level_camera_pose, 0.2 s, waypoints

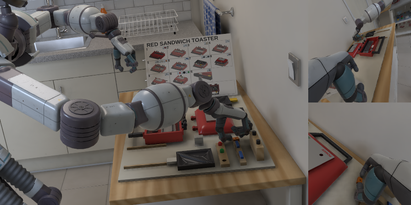R 220 736 1471, 11 99 1, 98 -11 15, 12, tips 24 35 133, 26 82 135, 9 54 93. L -192 575 1957, 0 100 0, -74 0 68, 28, tips 24 -25 134, 24 -92 136, 9 -54 92. Base. Camera 754, -4 35 93, 99 11 0
R555684618511599501598489515012t500500500i500500500m500500500 L452644739500600500426500568028t500500500i500500500m500500500 B500500500

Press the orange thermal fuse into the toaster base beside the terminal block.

R555684618511599501598489515007t500504500i500496500
